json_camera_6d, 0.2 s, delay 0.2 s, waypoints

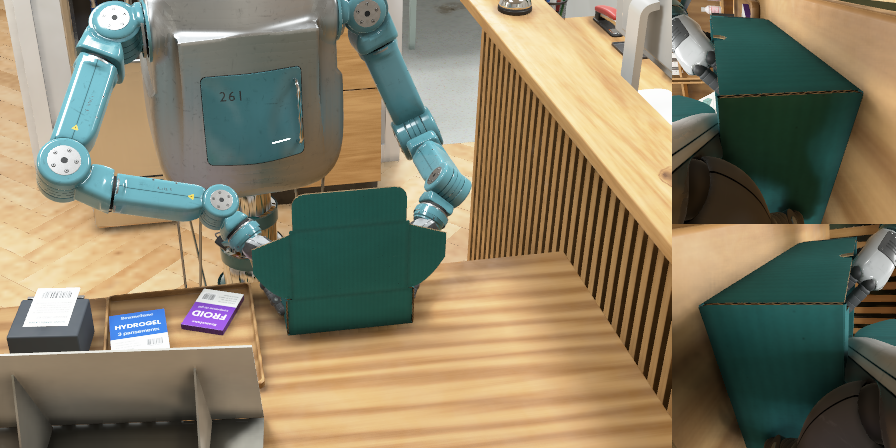R -90 153 1835, 11 98 -19, 99 -9 8, 4, tips 11 39 122, 21 57 124, 5 59 123. L 131 129 1868, 13 97 -22, 98 -9 18, 4, tips 12 -41 122, 20 -59 124, 4 -61 124. Base. Camera 1913, -1 -85 -52
{"right": {"position": [-0.090, 0.153, 1.835], "rotation": [-0.058, 0.199, 0.978, 0.992, -0.095, 0.078], "gripper": 0.004, "thumb": [0.011, 0.039, 0.122], "index": [0.021, 0.057, 0.124], "middle": [0.005, 0.059, 0.123]}, "left": {"position": [0.131, 0.129, 1.868], "rotation": [-0.159, 0.237, 0.958, 0.979, -0.089, 0.185], "gripper": 0.004, "thumb": [0.012, -0.041, 0.122], "index": [0.020, -0.059, 0.124], "middle": [0.004, -0.061, 0.124]}, "base": [0.000, 0.000, 0.000]}

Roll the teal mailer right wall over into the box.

{"right": {"position": [-0.088, 0.152, 1.836], "rotation": [-0.059, 0.204, 0.977, 0.992, -0.096, 0.080], "gripper": 0.000, "thumb": [0.017, 0.063, 0.111], "index": [0.020, 0.042, 0.117], "middle": [0.005, 0.053, 0.121]}, "left": {"position": [0.131, 0.131, 1.871], "rotation": [-0.160, 0.234, 0.959, 0.979, -0.086, 0.184], "gripper": 0.000, "thumb": [0.017, -0.065, 0.111], "index": [0.020, -0.043, 0.117], "middle": [0.005, -0.053, 0.122]}, "base": [0.000, 0.001, 0.000]}
